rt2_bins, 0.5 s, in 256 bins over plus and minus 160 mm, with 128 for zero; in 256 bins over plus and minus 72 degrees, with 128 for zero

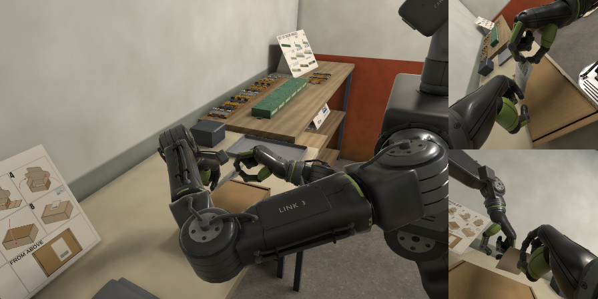R 435 28 176, 85 22 -48, 50 -4 86, 0, tips 18 39 106, 20 50 108, 7 45 63, -10 43 56, -22 42 51. L 485 90 125, 0 0 -100, -4 100 0, 5, tips 17 -33 106, 18 -61 108, 6 -44 74, -10 -40 66, -21 -39 60. Base. Camera 82 745 638, 42 -79 -44, -88 -47 -2

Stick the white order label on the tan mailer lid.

0 129 127 126 128 128 128 254 129 128 128 128 128 128 128 128 128 128 128 128 128 128 128 128 128 128 128 128 128 242 128 128 128 128 128 128 128 128 128 128 128 128 128 128 128 128 128 128
